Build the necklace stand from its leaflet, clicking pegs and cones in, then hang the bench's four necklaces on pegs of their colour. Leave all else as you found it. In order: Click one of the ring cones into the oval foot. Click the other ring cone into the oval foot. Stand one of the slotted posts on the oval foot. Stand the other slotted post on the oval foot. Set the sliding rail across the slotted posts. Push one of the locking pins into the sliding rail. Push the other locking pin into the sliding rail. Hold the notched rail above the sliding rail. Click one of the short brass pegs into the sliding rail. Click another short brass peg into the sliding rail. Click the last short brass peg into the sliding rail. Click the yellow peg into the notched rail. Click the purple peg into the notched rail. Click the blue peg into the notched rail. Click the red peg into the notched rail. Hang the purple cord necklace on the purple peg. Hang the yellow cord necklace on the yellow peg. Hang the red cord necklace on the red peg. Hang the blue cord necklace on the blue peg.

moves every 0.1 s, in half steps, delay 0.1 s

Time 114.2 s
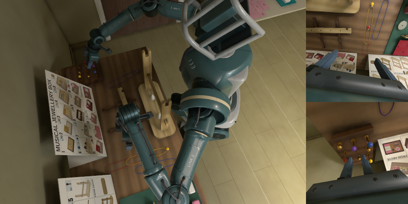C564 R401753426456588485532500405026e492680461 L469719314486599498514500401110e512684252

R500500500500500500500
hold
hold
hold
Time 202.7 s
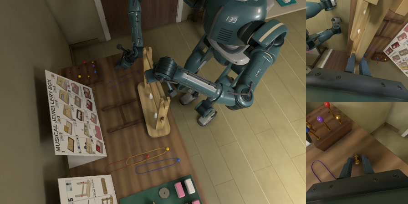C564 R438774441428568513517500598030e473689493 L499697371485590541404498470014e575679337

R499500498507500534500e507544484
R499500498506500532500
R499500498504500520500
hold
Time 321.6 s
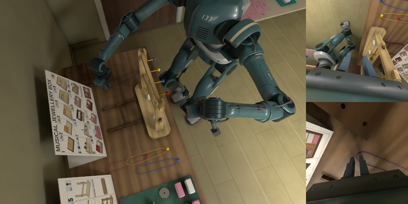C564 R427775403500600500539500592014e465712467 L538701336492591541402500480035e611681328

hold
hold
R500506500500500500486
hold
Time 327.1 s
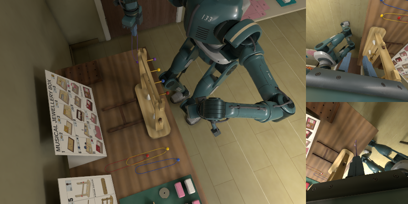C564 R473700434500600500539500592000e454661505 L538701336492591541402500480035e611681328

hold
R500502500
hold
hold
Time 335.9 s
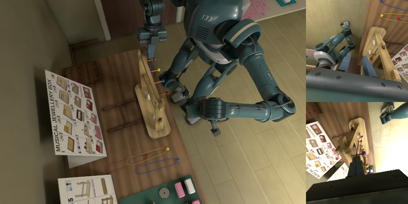C564 R493691392491595471595517525000e463647475 L538701336492591541402500480035e611681328

hold
hold
hold
hold
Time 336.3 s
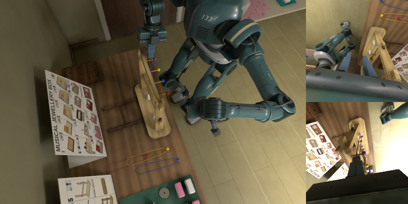C564 R493691392491595471595517525000e463647475 L538701336492591541402500480035e611681328

hold
hold
hold
hold
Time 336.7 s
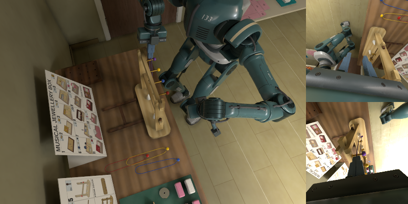C564 R493691392491595471595517525000e463647475 L538701336492591541402500480035e611681328

hold
hold
hold
hold
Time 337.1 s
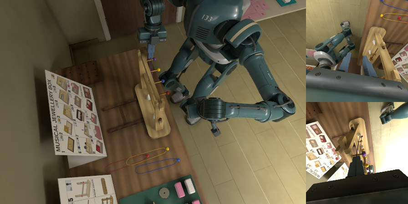C564 R493691392491595471595517525000e463647475 L538701336492591541402500480035e611681328

hold
hold
R500500500500500500514
hold
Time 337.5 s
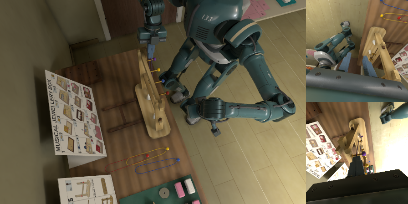C564 R493691392491595471595517525000e463647475 L538701336492591541402500480035e611681328

hold
hold
hold
hold
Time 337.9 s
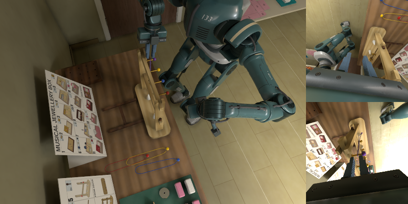C564 R493691392491595471595517525014e463647475 L538701336492591541402500480035e611681328

hold
hold
hold
hold
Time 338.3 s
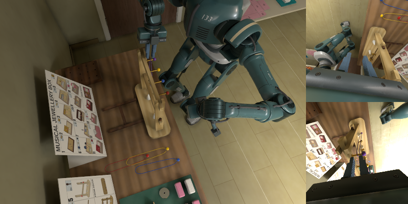C564 R493691392491595471595517525014e463647475 L538701336492591541402500480035e611681328

hold
hold
hold
hold
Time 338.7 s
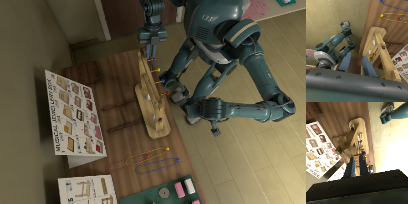C564 R493691392491595471595517525014e463647475 L538701336492591541402500480035e611681328

hold
hold
hold
hold
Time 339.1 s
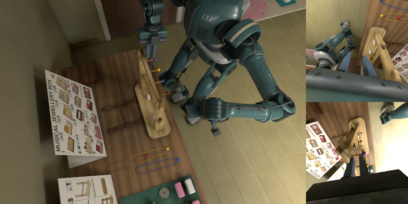C564 R493691392491595471595517525014e463647475 L538701336492591541402500480035e611681328

hold
hold
hold
hold
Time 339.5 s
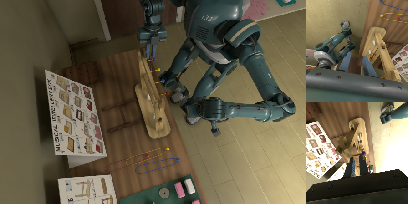C564 R493691392491595471595517525014e463647475 L538701336492591541402500480035e611681328

hold
hold
hold
R500496500
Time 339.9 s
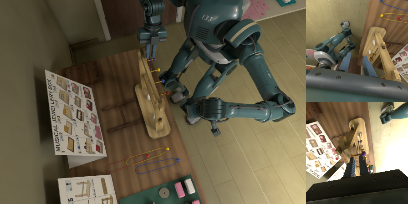C564 R493691392491595471595517525014e463647475 L538701336492591541402500480035e611681328

R503476501
R502454506
R487444522e504476526 L500500500
R465446537e495482547
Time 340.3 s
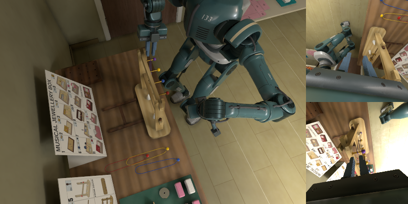C564 R493684393491595471595517525014e464643477 L538701336492591541402500480035e611681328

R442466555e483502565
R429492565e474520577
R426520568500500500500e472532582
R430540568
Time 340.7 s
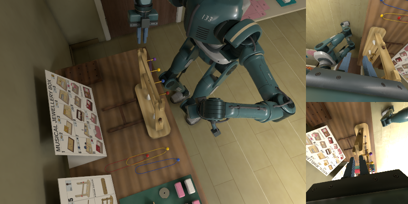C564 R480679406491595471595517525014e459646493 L538701336492591541402500480035e611681328

R434550567
R436554566
R438556566
R438558567e499544580
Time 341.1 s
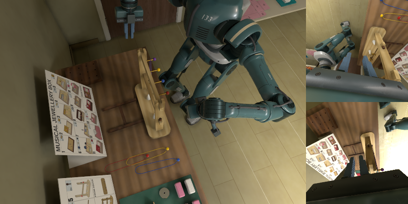C564 R467688419491595470595517525014e456654507 L538701336492591541402500480035e611681328

R441558569e507540577
R443558568e511542577
R443558568e515544571
R443560568e520540567
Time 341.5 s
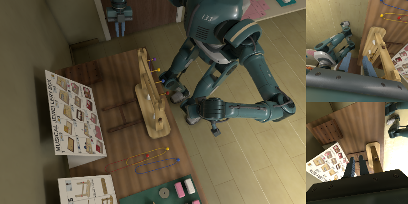C564 R454701434491595471595517525014e457664524 L538701336492591541402500480035e611681328

R445562567
R449564566
R448566564
R448568564
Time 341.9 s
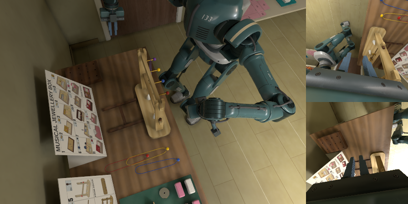C564 R440717450491595471595517525014e463675540 L538701336492591541402500480035e611681328

R450570563
R452570562
R454570559
R457566556
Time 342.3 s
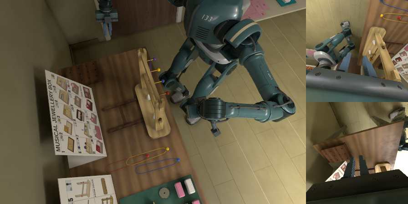C564 R430730462491595471595517525014e468679547 L538701336492591541402500480035e611681328

R465554546
R474540532
R487520516
R496506506
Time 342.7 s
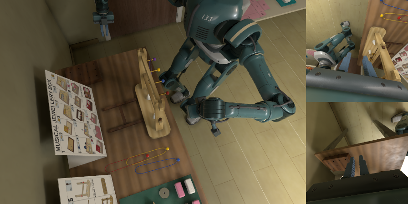C564 R423742472491595471595517525014e470682550 L538701336492591541402500480035e611681328

hold
hold
hold
B500502499
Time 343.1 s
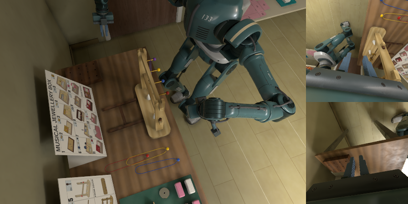C564 R422743473491595471595517525014e471682550 L538701336492591541402500480035e611681328

B502506498
B504509496
B505513494
B506517492
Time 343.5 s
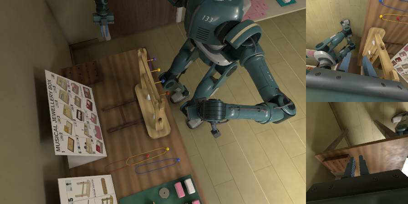C564 R423743471490595471596517524014e473682548 L538701333492591541402500481035e610681324

B508520491
B509523490
B510526489
B511529487
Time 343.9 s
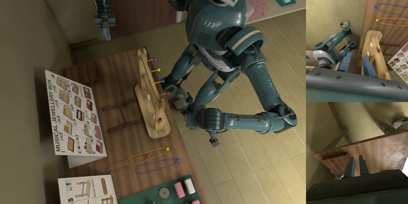C564 R426743466489595471596517521014e478682540 L536701325493591541401500484035e608681312

B512531486
B513533485
B514535484
B514536484
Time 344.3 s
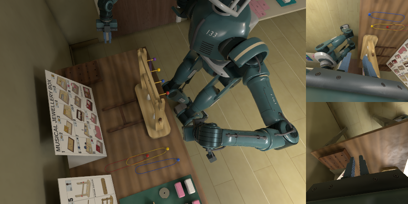C564 R429743458488595472597517517014e485682529 L534701312495591542401500488035e605681295

B515537483
B515538483
B515538483
B515538483
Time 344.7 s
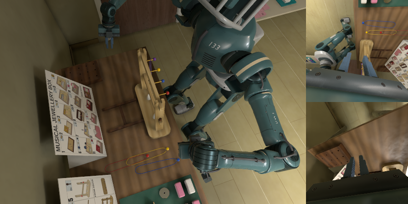C564 R433743447487595473598517512014e492682516 L530701297497591542400500493035e600681276

B515537483
B515536483
B514535484
B513534485
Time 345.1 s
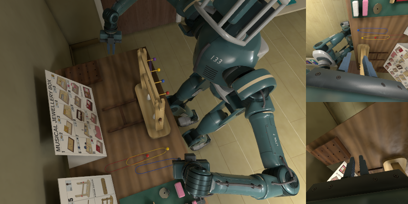C564 R436743438485595473598517507014e498682503 L525701282499591542400500499035e594681258

B512532486
B512530487
B511527488
B509524489
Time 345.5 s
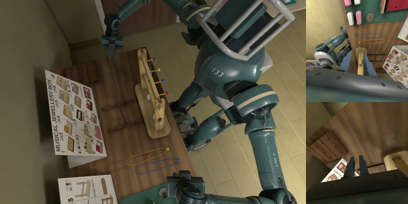C564 R438743430484595474598517503014e502682495 L521701271501591542400500502035e590681247

B508521490
B507518492
B506514494
B504510496
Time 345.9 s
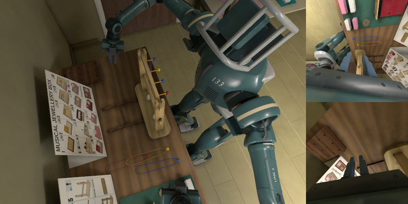C564 R439743423484595474599517500014e506682485 L517701261502591542400500506035e585681235

B502507497
hold
hold
hold
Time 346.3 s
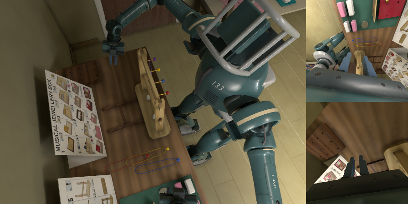C564 R440743422483595475599517499014e506682484 L516701259503591542400500506035e584681233

hold
hold
R499500498 L483516511496496500478
R499500496 L465534525493494498500
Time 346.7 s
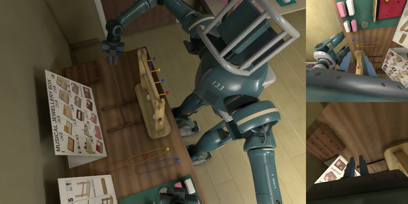C564 R440743422483595475599517499014e506682484 L516701260503591542400500506035e584681233

L448550536488490498500
L437560542487488499500
L433564548485488500500
L431566549484486498500
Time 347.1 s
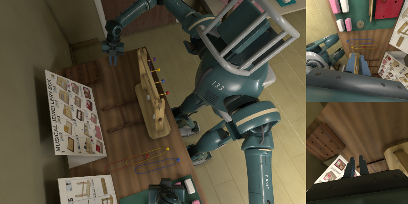C564 R439743421483595475599517499014e506682484 L504713268501594533400501498013e572684234

L431564549484486498500
L430564547485486500500
L430564547485486500500e427512527
L431564549487488499500
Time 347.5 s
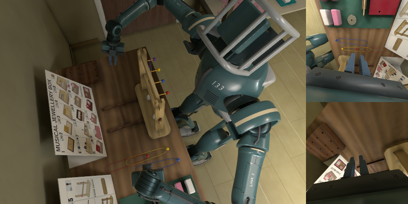C564 R439743421483595475599517499014e506682484 L489727279500598522401502488013e555688239

L431562549485488500500
R500500500 L432564546485486500500
L432564546484486498500
L432564546484488498500
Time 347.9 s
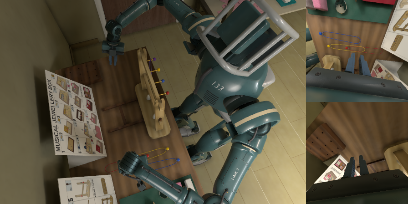C564 R439743421483595475599517499014e506682484 L476739288499599512402502479013e543691246

L438562544485488500500
L446558538487488501500
L465552525
L485546510498498501500
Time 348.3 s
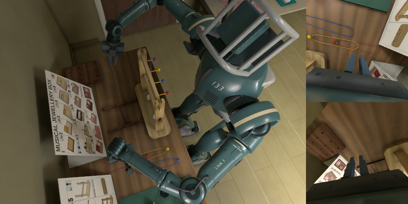C564 R439743421483595475599517499014e506682484 L462753298500600501405501470013e528696260

L498528501
hold
L500500500500500500500
hold
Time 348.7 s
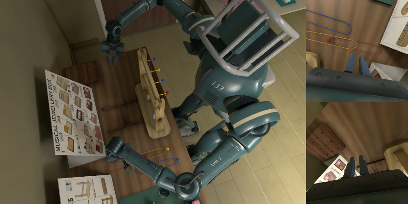C564 R439743421483595475599517499014e506682484 L461759299500600500405500469013e526699263

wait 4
R498500501
hold
hold
hold
L506522493500498500505
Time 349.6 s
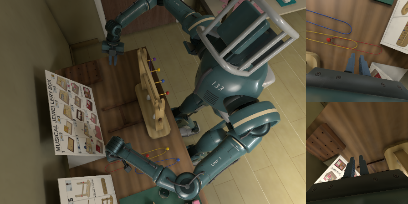C564 R439743421483595475599517499014e506682484 L460759299500600500405500469013e526699263

L510546487
L512554487
L510544487498500501500e509512496
L508524493
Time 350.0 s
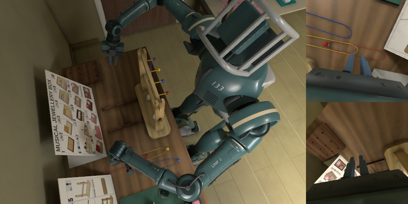C564 R439743421483595475599517499014e506682484 L463769297500600500405500468018e529703262

L503508497
hold
L500502500
L500514500
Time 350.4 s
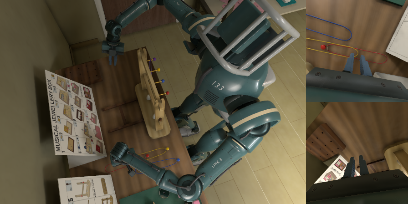C564 R439743421483595475599517499014e506682484 L463770296500600500405500468018e529703262

L498528501
L498532501
L500530500
L502520499
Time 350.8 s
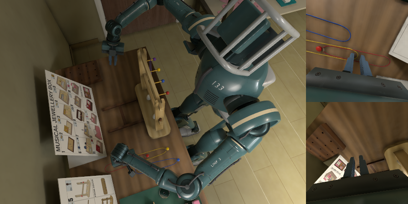C564 R439743421483595475599517499014e506682484 L463775296499600500405499468018e529705263

hold
hold
L504506500499500498482
hold
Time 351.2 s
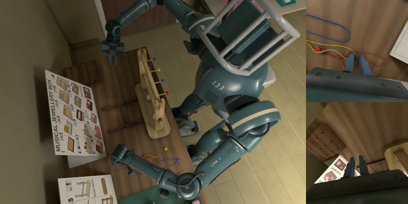C564 R439743421483595475599517499014e506682484 L463776296500600500405500468017e529706263

hold
hold
hold
hold
